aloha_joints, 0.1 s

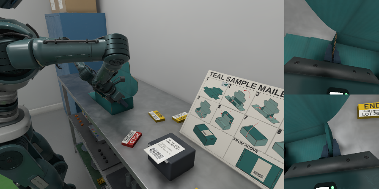R joints 93 26 -128 112 -147 61 -68, 483 -104 39, 61 3 -79, 3 -100 -1, 9. L joints 79 30 -116 109 25 -70 107, 492 105 26, 66 3 -75, 4 -100 0, 3. Torso joints 461. Base. Camera 78 -884 474, 51 76 -40, 83 -56 -1
[1.382, 0.516, -2.020, 1.901, 0.434, -1.227, 1.863, 0.03, 1.618, 0.457, -2.237, 1.952, -2.566, 1.064, -1.188, 0.08, 0.461, 0.000, 0.000, 0.000]

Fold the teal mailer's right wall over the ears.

[1.353, 0.513, -2.041, 1.884, 0.373, -1.197, 1.881, 0.04, 1.604, 0.442, -2.237, 1.910, -2.559, 1.054, -1.188, 0.07, 0.460, 0.000, 0.000, 0.000]
